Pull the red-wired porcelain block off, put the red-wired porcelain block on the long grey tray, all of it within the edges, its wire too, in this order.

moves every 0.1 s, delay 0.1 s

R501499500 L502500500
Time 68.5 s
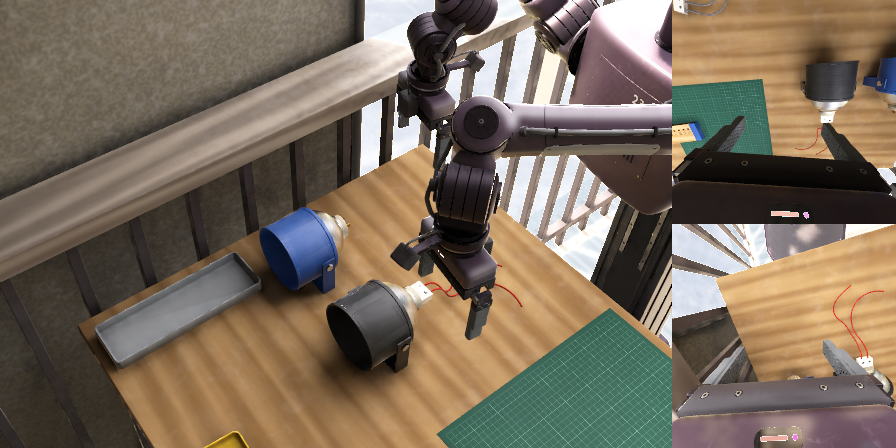C547 R537727508500600500546500411110e555647581 L539716415500600500454500589110e615645425

B503501501
B511503505
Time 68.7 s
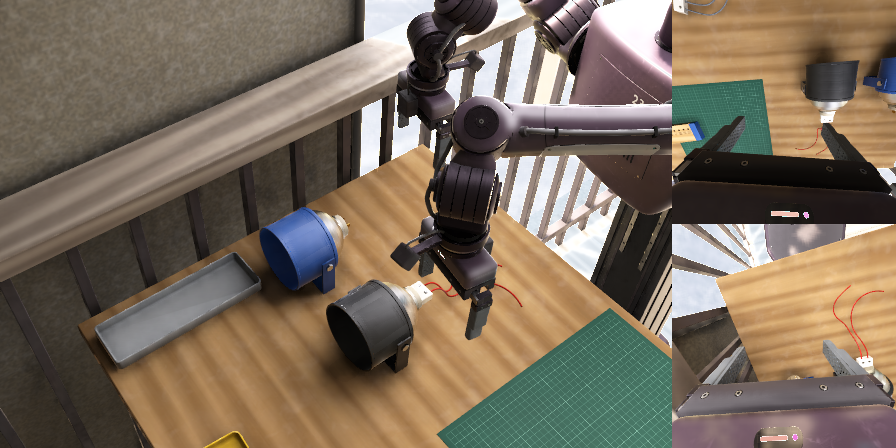C547 R537727508500600500546500411110e555647581 L539716414500600500454500589110e615645425

B521507509
B530510513
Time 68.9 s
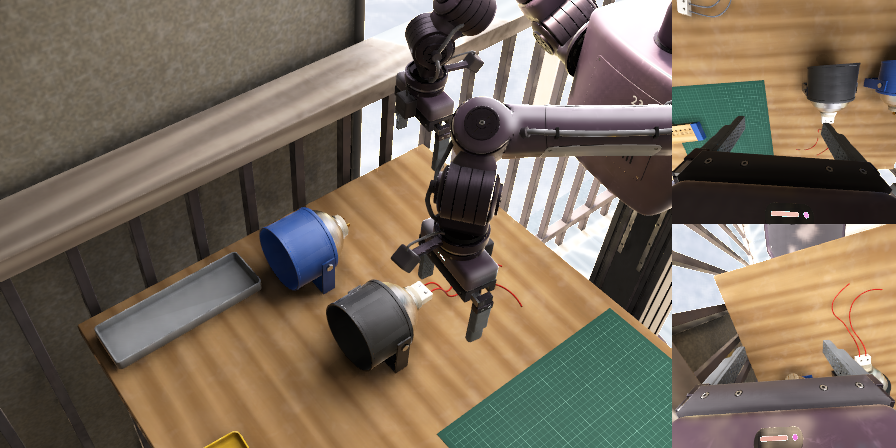C547 R535726506500600500547500412110e553647579 L538715412500600500454500589110e614645424

B537512517
R501500498 L500500498 B542514519
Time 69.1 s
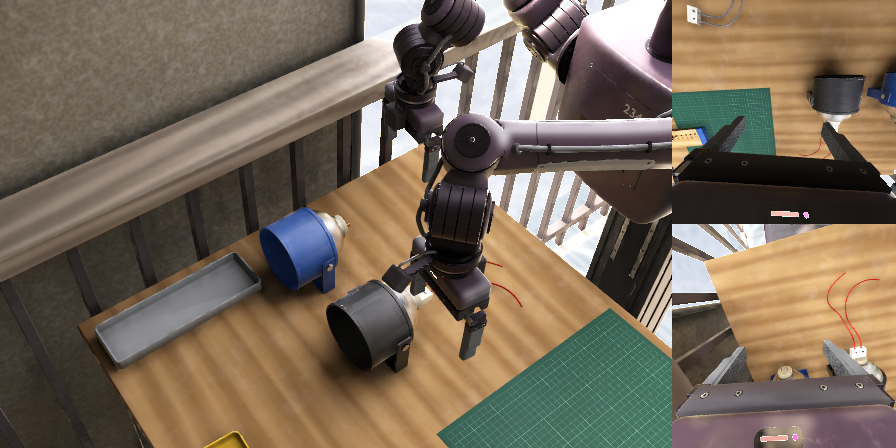C547 R529727498500600500549500413110e547647572 L534716404500600500452500588110e611645418

B544515520
B543515519
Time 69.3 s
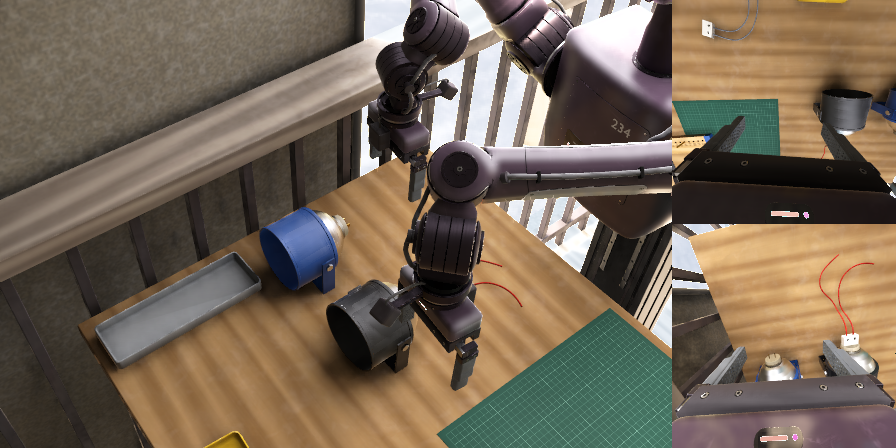C547 R523727486500600500551500414110e538647562 L530716393500600500449500586110e607645410

B540513518
B534511516
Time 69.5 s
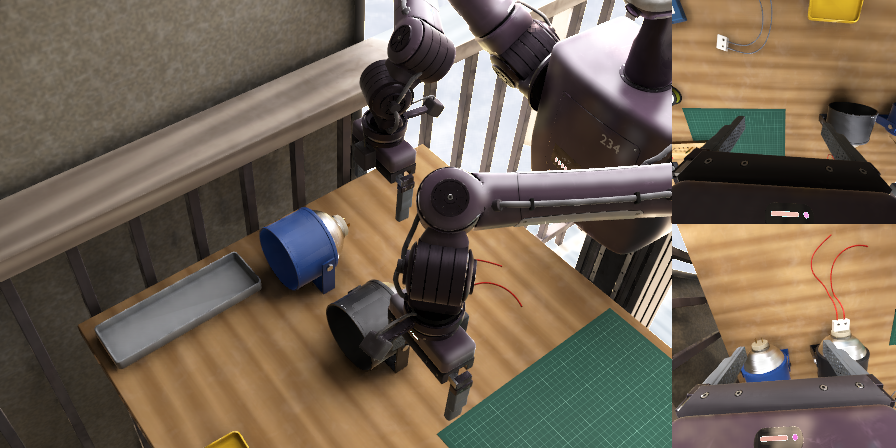C547 R517727475500600500554500416110e530647552 L527716382500600500447500584110e603645402

B527509512
B518506508
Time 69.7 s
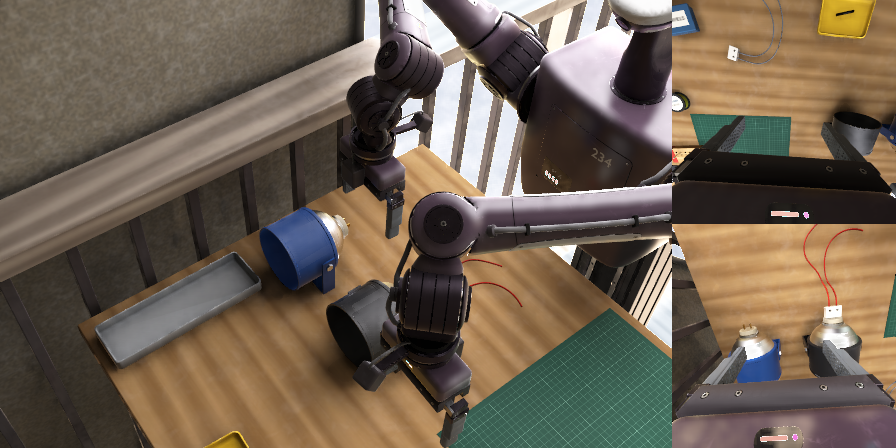C547 R512727467500600500556500417110e523647544 L525716374500600500444500583110e601645395

L503498503
hold
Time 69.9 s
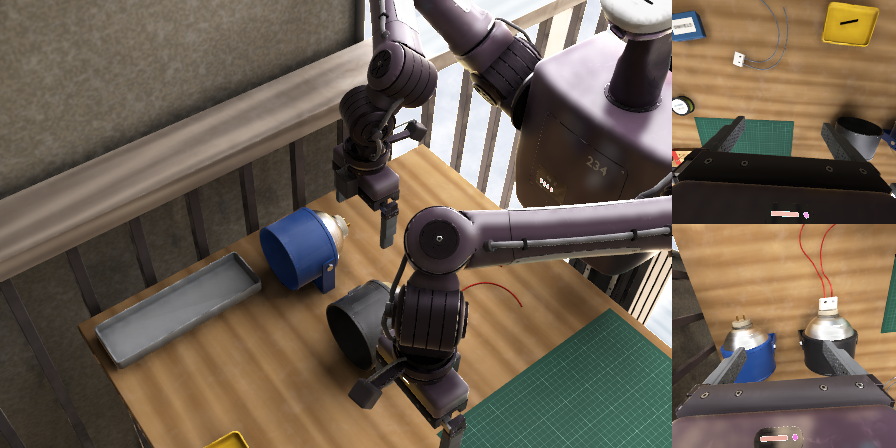C547 R511727463500600501557500417110e520647539 L524716370500600500444500583110e599645391

hold
hold
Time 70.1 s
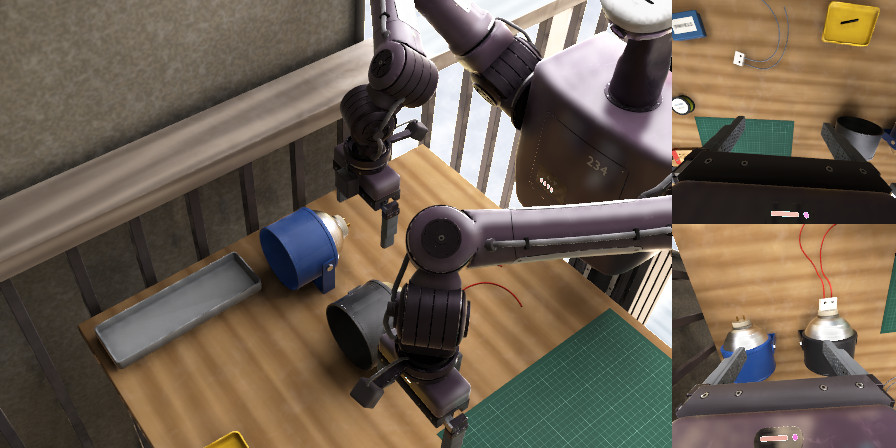C547 R511727464500600500556500417110e520647539 L525715371500600500444500583110e600645391

hold
hold
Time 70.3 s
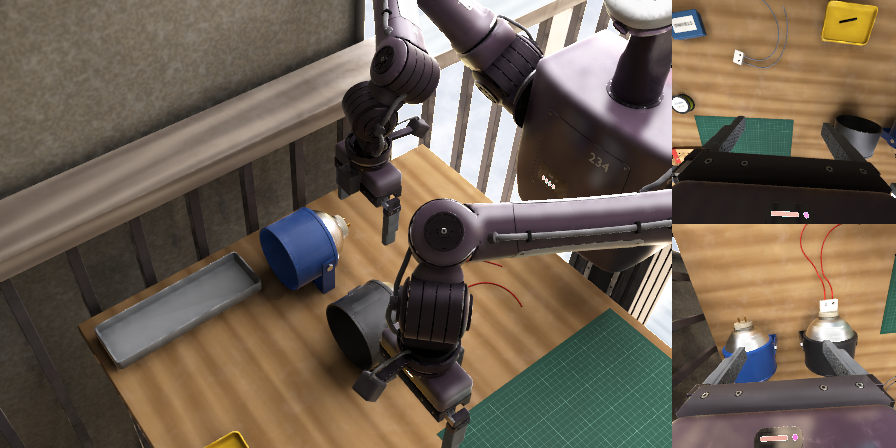C547 R511727464500600500556500417110e520647539 L525715372500600500444500583110e599645391

hold
hold
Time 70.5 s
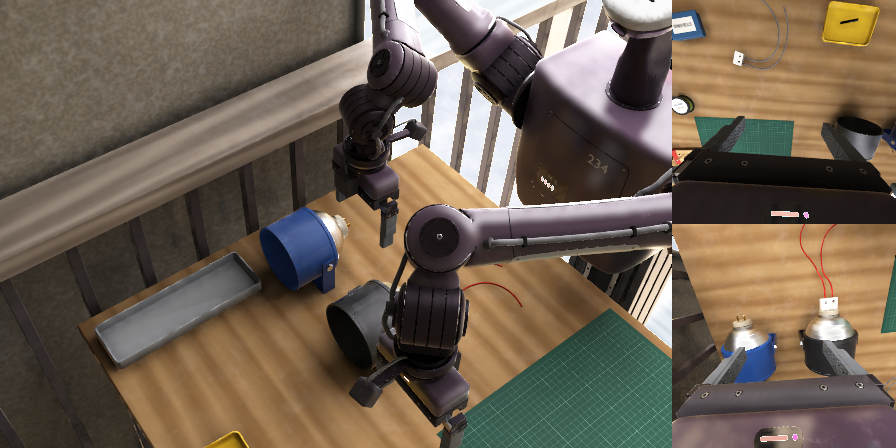C547 R511727464500600500556500417110e519647538 L524716371500600500444500583110e599645391

hold
hold
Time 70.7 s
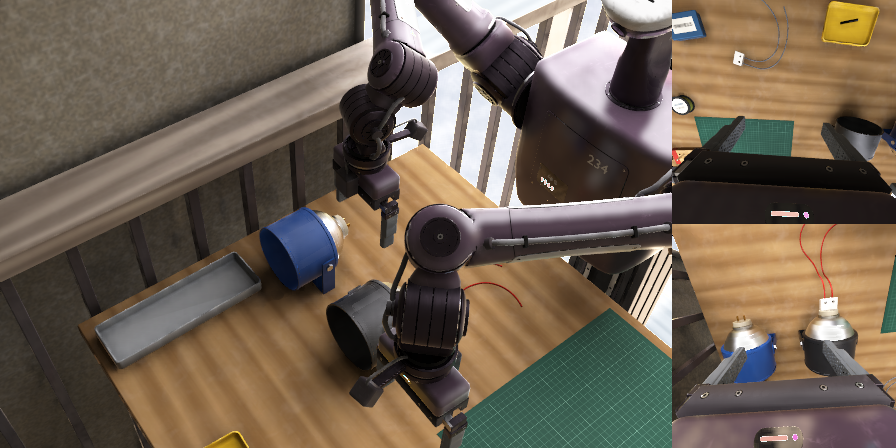C547 R511727464500600500556500417110e519647538 L524716371500600500444500583110e599645391

R502500500500497500460
R503500499501492499460
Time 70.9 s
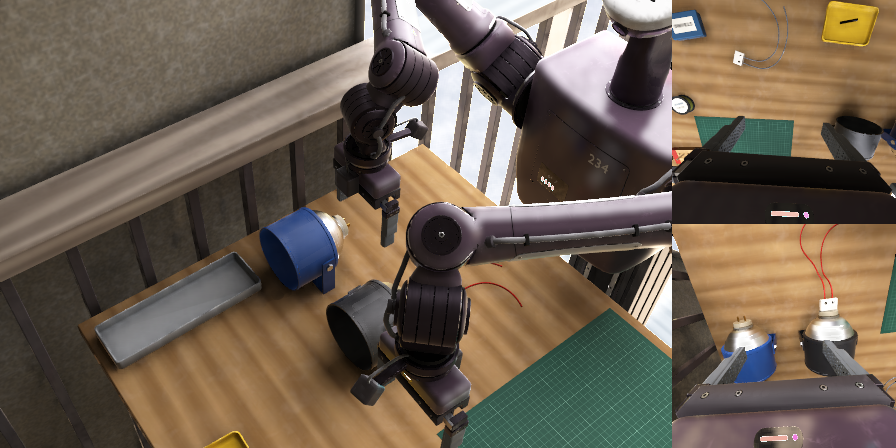C547 R511727464500600500557500418110e519647538 L524716371500600500444500583110e599645391

R506501498501485499460
R508501498501479499500
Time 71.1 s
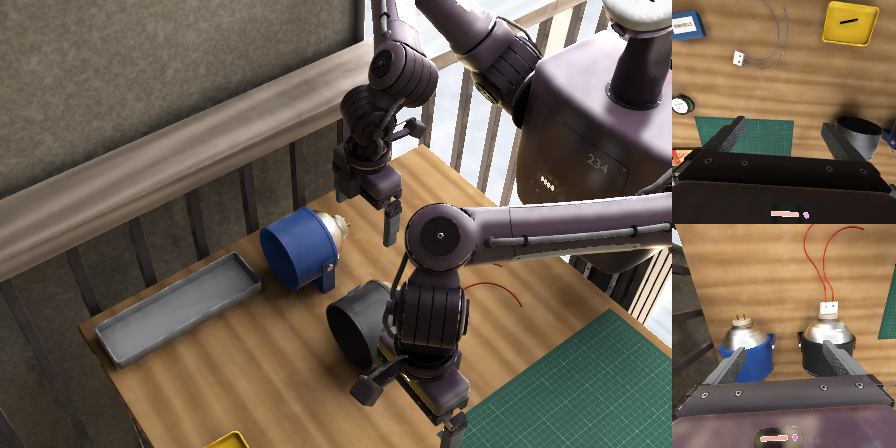C547 R512727464501600501563500423110e520646538 L524716371500600500444500583110e599645391

R511501498502472498500
R512502498503467498461e506491485
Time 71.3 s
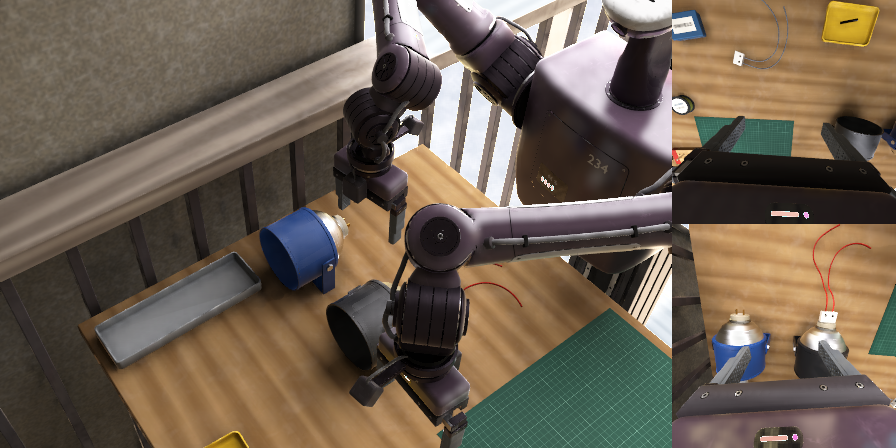C547 R513727463502600502576500436090e520646537 L524716371500600500444500583110e599645391

R513503497504463498500e508488482
R513502496504461499500e508489480
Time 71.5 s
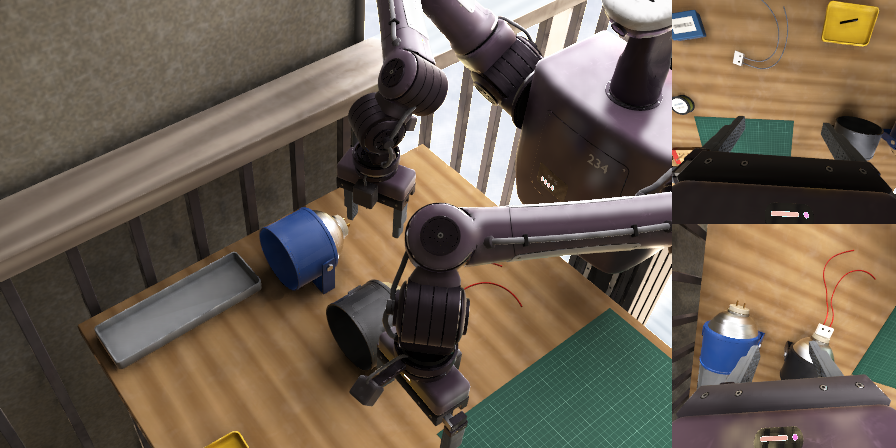C547 R516728462502600505591500458070e521644534 L524716371500600500444500583110e599645391

R513502496504460499500e508490480
R513503497505460500500e510490481
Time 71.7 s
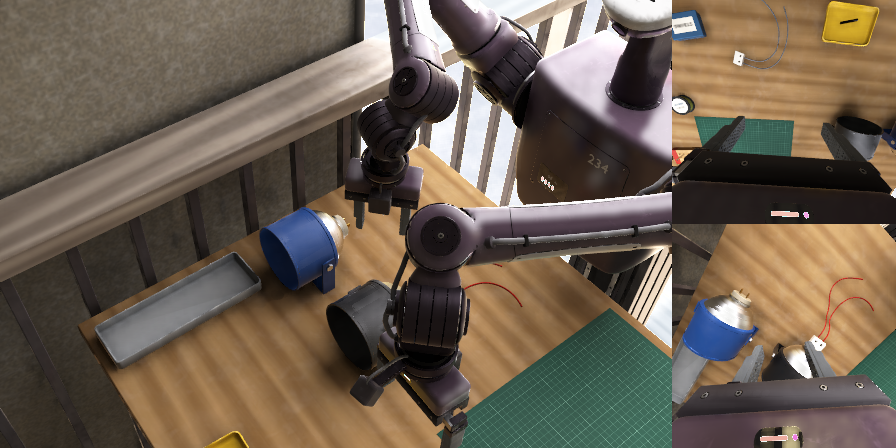C547 R519729461501600509599500488058e523642530 L524716371500600500444500583110e599645391

R512504497504460501500e511490482
R511506496504460501500e511491483
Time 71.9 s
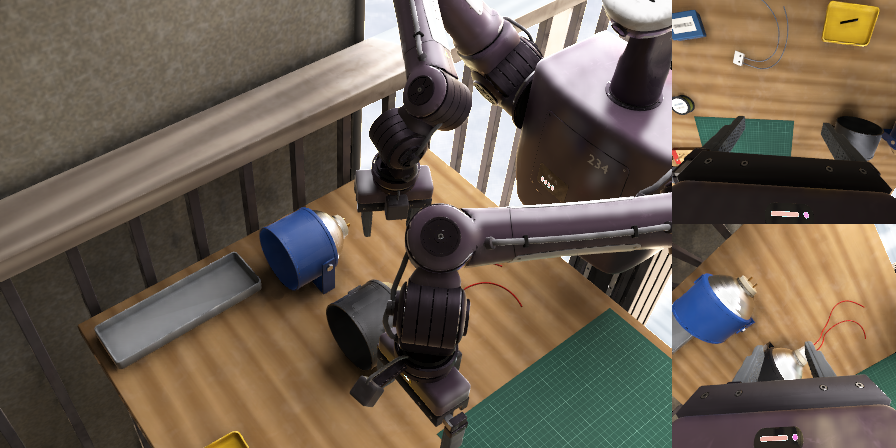C547 R521730461497599513598500518058e525639527 L524716371500600500444500583110e599645391

R511507496504460502500e510492484
R511508495504460502500e508495486
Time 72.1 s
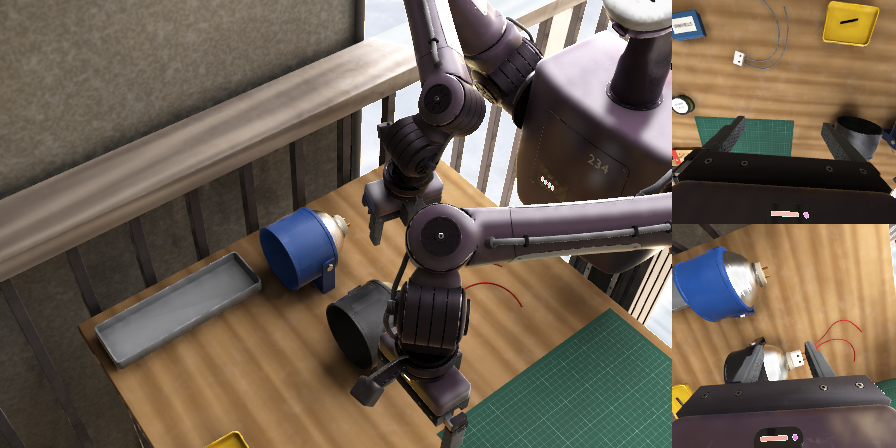C547 R523731460492599514588500547058e528637523 L524716371500600500444500583110e599645391

R511509495503460503500e500501488
R511510495502460503500
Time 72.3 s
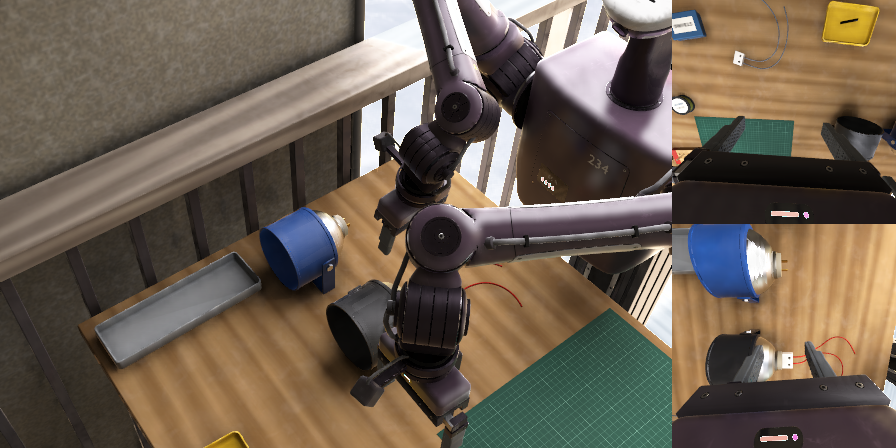C547 R526733458486598514569500572058e530636520 L524716371500600500444500583110e599645391

R511510494502460504500
R512510494501460504500
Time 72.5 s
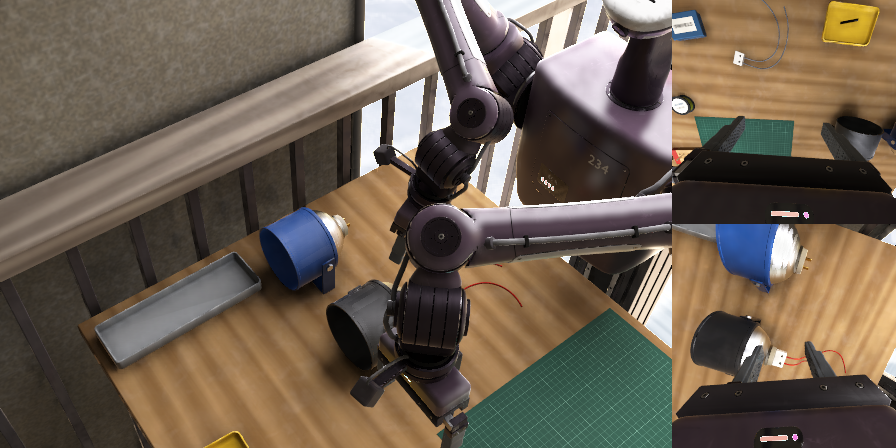C547 R528736457480597510544500590058e530636519 L524716371500600500444500583110e599645391

R512510493500460504500
R512510493500461504500e494504499
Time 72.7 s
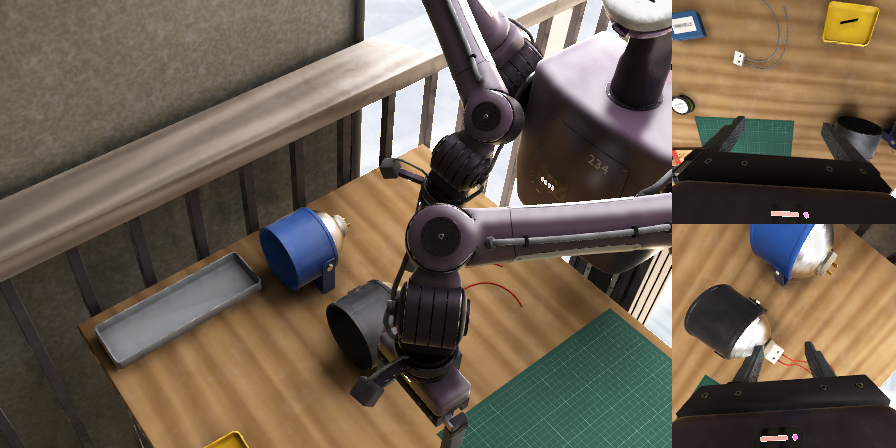C547 R530738456474597504515500599058e531635518 L524716371500600500444500583110e599645391

R512510493500462504500e491506501
R511509494499464504500e493504504
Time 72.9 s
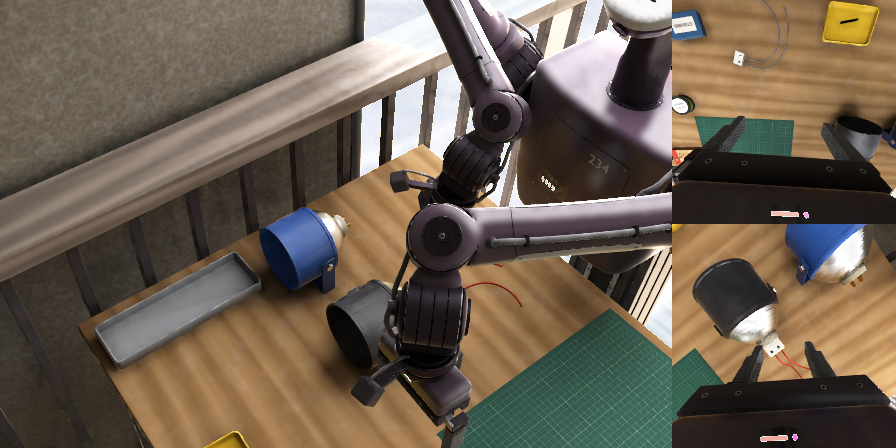C547 R533740454471596496485500599058e530636518 L525716371500600500444500583110e599645391

R510507495498470503500e496502506
R509506496498476502500
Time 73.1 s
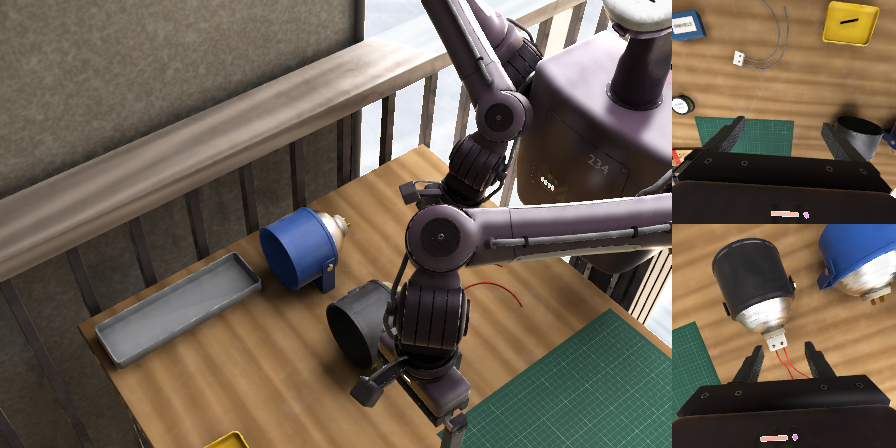C547 R535742452471595487459500591058e529637518 L524716371500600500444500583110e599645391

R506504497499484502500
R504502498499490501500
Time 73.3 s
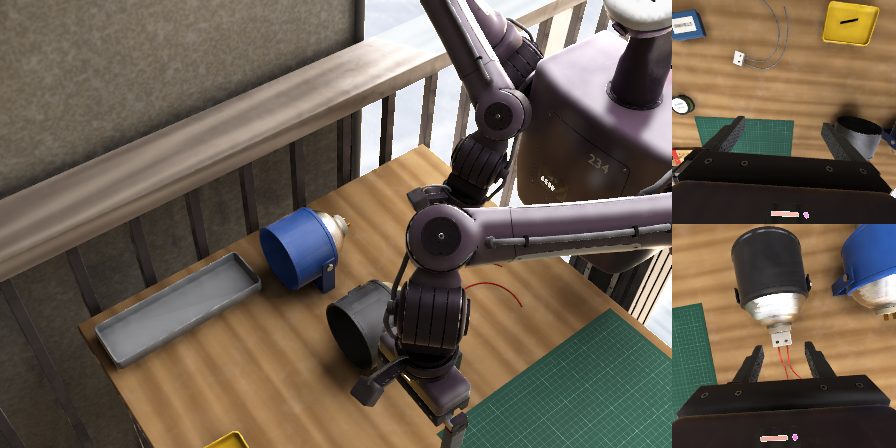C547 R537744451472594482445500584058e528637520 L524716371500600500444500583110e599645391

hold
R501500501500499500500
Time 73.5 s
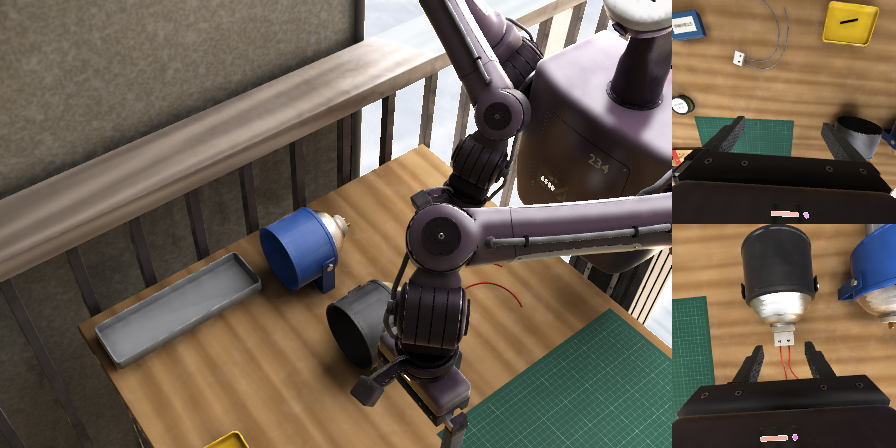C547 R537744451473594479440500580058e528637520 L524716371500600500444500583110e599645391

R501499501
hold
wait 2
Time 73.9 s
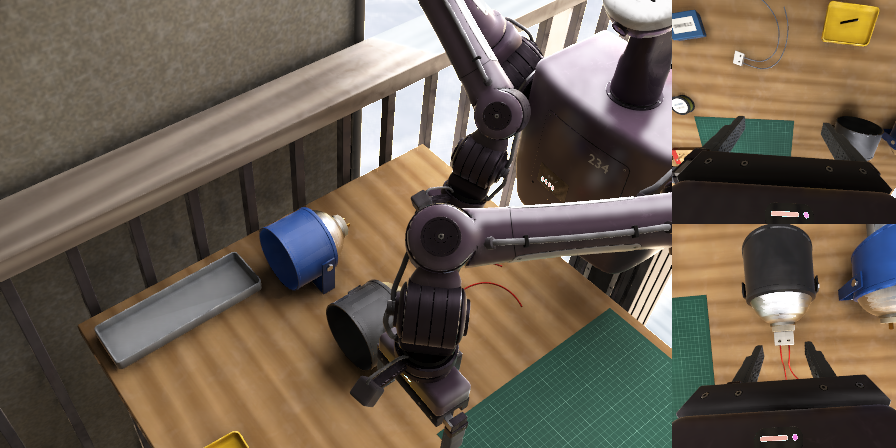C547 R537744451473594480440500580058e527637520 L524716371500600500444500583110e599645391

hold
R502499501
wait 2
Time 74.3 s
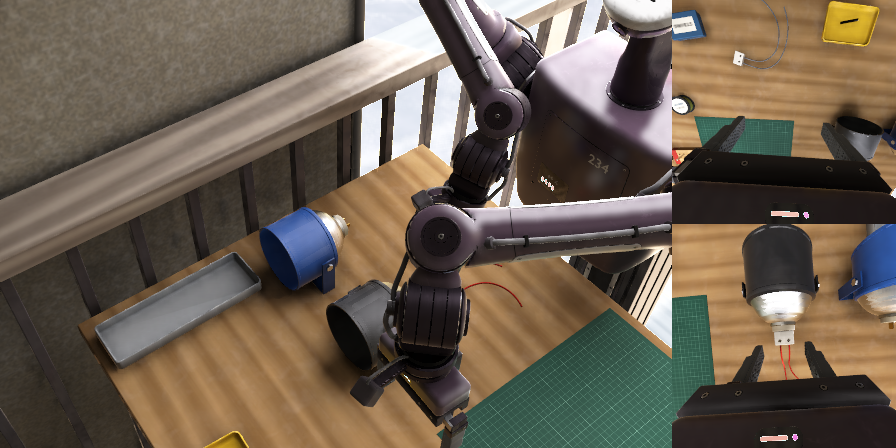C547 R538744451473594480440500580058e528637520 L524716371500600500444500583110e599645391

hold
R500502500
R499504500
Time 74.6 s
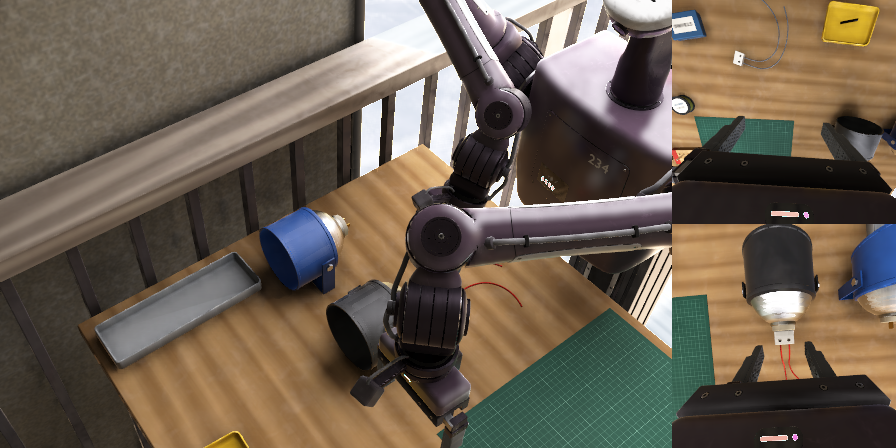C547 R538744451473594480440500580058e528637520 L524716371500600500444500583110e599645391

R499508499
R498512498
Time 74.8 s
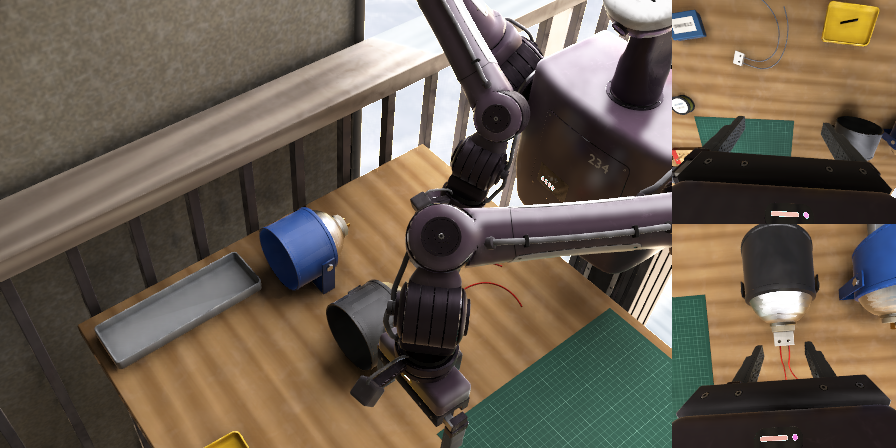C547 R537745451473594480440500580058e527638520 L524716371500600500444500583110e599645391

R497515498
R497515499
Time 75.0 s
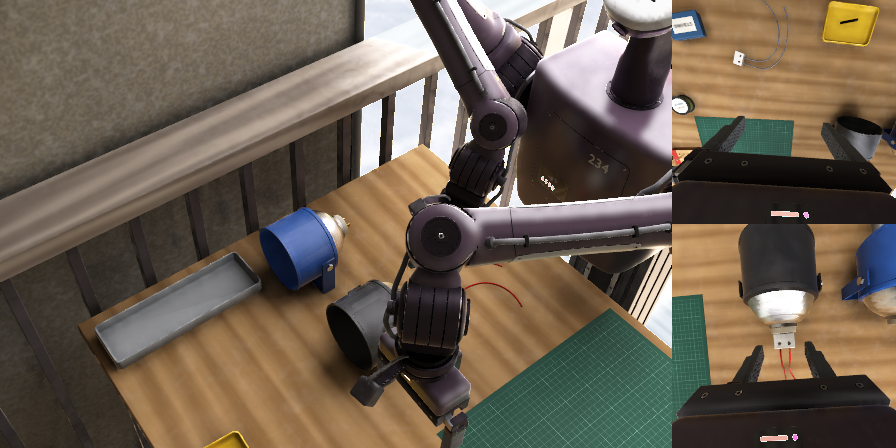C547 R536748450473594480440500580058e526639517 L524716371500600500444500583110e599645391

R498514499
R498513499
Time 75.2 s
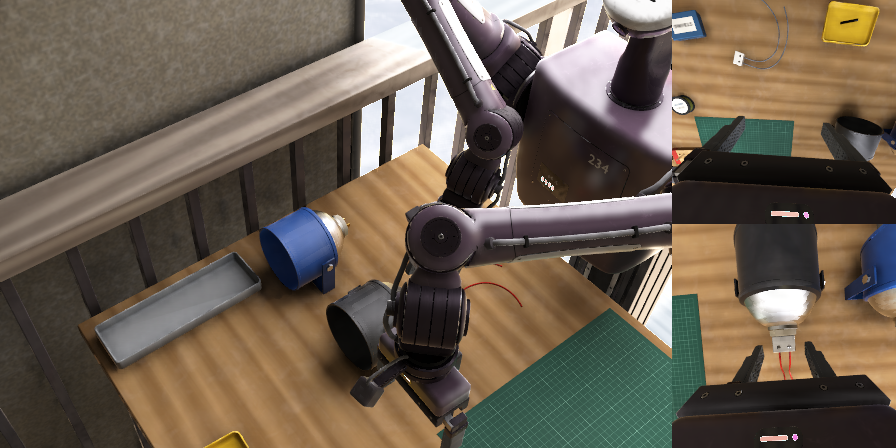C547 R536752450473594480440500580058e525640515 L524716371500600500444500583110e599645391

R499509499
R499505499e500502495
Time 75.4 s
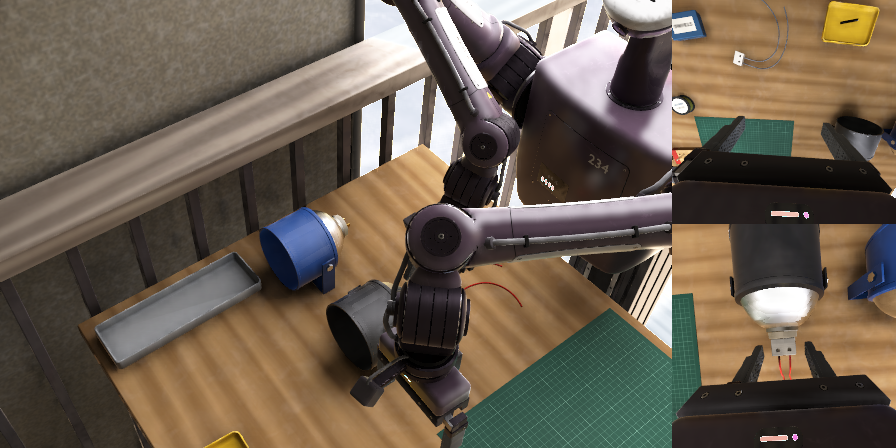C547 R535755449473594480440500580058e524641512 L524716371500600500444500583110e599645391

R500502500
hold
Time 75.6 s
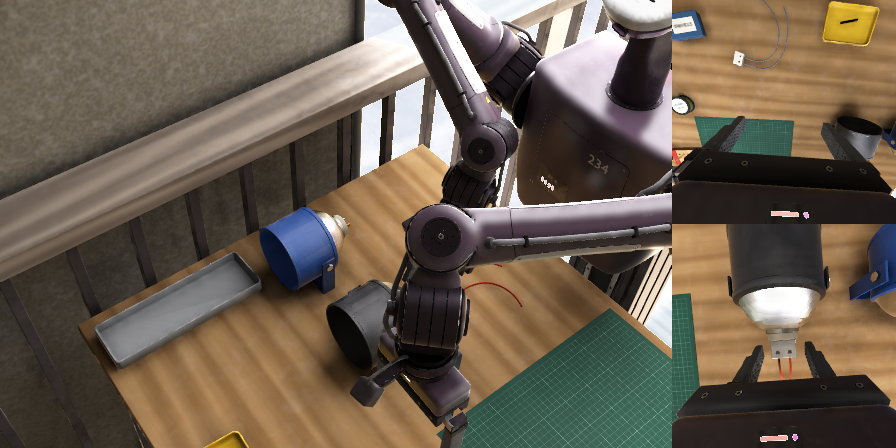C547 R535756449473594480440500580058e524642511 L524716371500600500444500583110e599645391

hold
R501499501500500500460
R501500500500500500460
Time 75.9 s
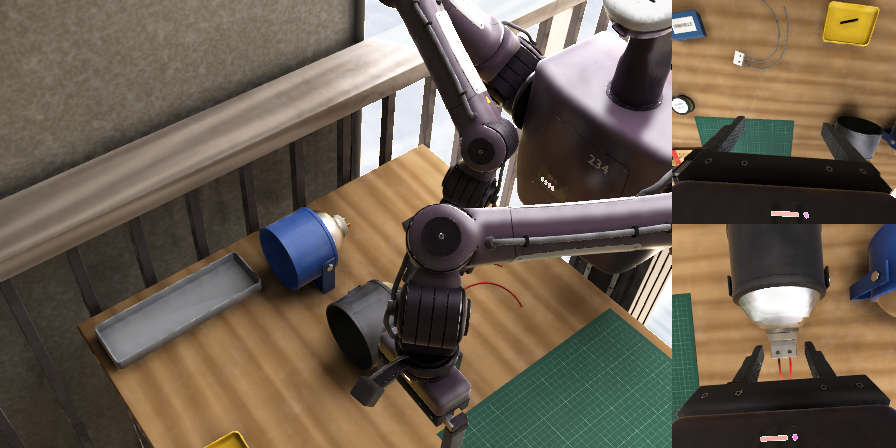C547 R535756449473594480440500580058e524642511 L524716371500600500444500583110e599645391

R501500500500500500460
hold
